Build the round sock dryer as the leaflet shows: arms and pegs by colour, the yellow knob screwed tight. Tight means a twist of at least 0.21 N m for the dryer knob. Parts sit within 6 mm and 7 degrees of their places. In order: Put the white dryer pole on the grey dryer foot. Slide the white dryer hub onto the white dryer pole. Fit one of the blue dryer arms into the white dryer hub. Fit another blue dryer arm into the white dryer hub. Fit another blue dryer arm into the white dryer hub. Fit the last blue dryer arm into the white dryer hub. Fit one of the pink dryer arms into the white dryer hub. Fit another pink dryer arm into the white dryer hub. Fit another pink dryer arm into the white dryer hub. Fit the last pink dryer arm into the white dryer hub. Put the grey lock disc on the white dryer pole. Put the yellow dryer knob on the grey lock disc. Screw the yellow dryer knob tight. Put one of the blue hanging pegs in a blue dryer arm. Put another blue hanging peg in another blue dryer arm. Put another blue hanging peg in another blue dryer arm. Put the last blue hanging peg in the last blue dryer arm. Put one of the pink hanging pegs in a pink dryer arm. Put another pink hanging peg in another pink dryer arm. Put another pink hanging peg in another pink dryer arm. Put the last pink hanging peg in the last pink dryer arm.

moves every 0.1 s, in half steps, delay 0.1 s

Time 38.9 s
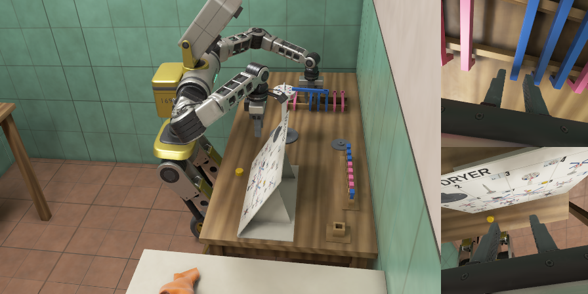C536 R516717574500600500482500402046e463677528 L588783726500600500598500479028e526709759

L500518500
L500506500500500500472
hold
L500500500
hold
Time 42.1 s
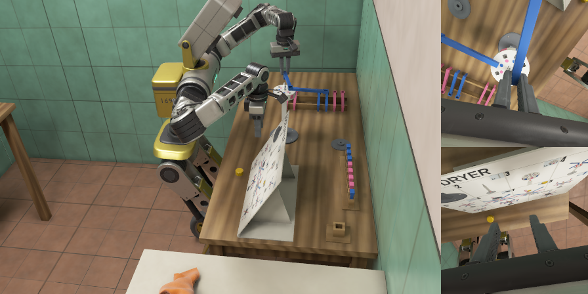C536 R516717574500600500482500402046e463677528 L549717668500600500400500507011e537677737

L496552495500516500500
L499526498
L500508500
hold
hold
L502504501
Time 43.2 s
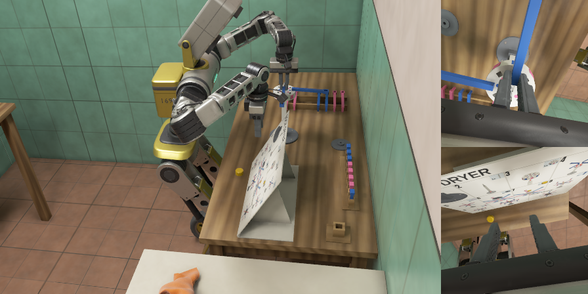C536 R516717574500600500482500402046e463677528 L549730667500600500402500519011e539683738

L500524500
L500516500
L500508500
hold
hold
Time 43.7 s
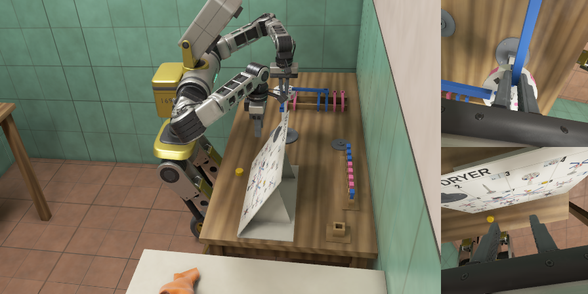C536 R516717574500600500482500402046e463677528 L549734667500600500402500518011e539685738

L500502500498500501510
L500502500498500501509
hold
hold
hold
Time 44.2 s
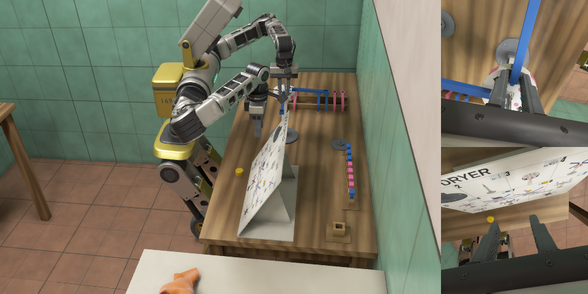C536 R516717574500600500482500402046e463677528 L549734667500600500402500518020e539685738

hold
L500476500500496500500
L503450503500488500500
L512432513500470500500e486462504
L524430529500448500500
L545444552500430500500
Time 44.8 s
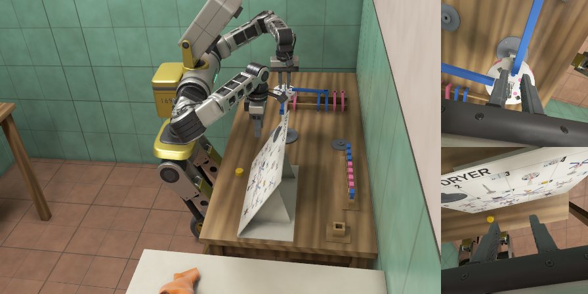C536 R516717574500600500482500402046e463677528 L551723669500600500400500502020e536679740

L561466573500420500508
L568494583501410502500
L570516583502404499500e479508537
L565536578502402499500e482512532
L558550569500402500500e485520529
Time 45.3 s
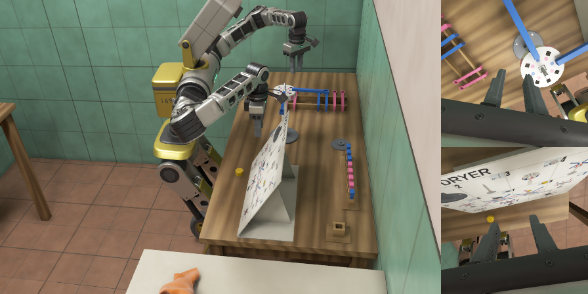C536 R516717574500600500482500402046e463677528 L567720689500600500430500428028e530680750

L552564563500404500500e490524523
L551570557502404499500
L545574552502402499500
L542580549500402500500
L540586549499402498500
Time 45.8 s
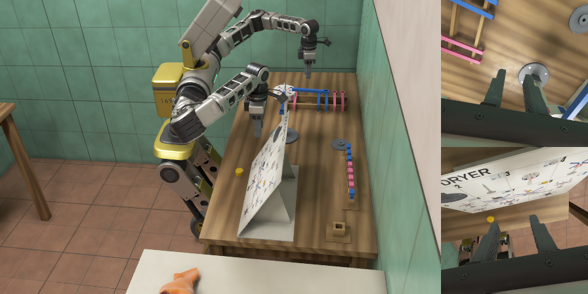C536 R516717574500600500482500402046e463677528 L581738705499600500515500401028e529688755

L540590547501402498500e500528506
L540596547502402499500e509528495
L542600547500406500500e511536493
L540600547499414498500e512536491
L537594544499426498500
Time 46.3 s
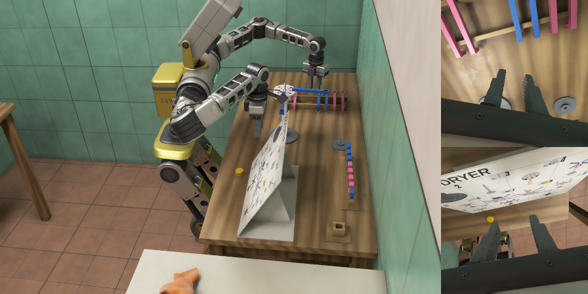C536 R516717574500600500482500402046e463677528 L592764718499600500587501450028e532697754

L527576530500452500500
L517552516500478500500
L508524506
L502506501
L500500500499500498500
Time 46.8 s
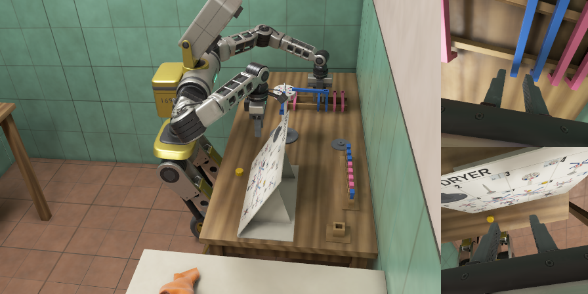C536 R516717574500600500482500402046e463677528 L597779724499600500598501479028e534703751

hold
hold
L499514498
L499528498
L499532498
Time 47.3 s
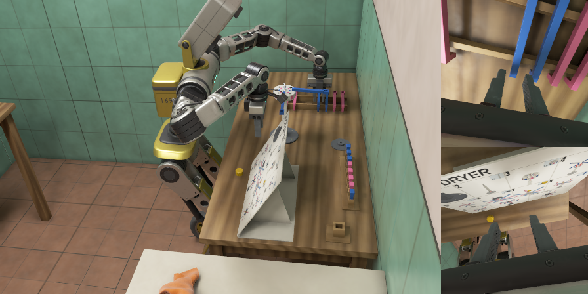C536 R516717574500600500482500402046e463677528 L597781724500600500598500479028e534704751

L499526498
L500516500
L500506500500500500472
L500502500
hold
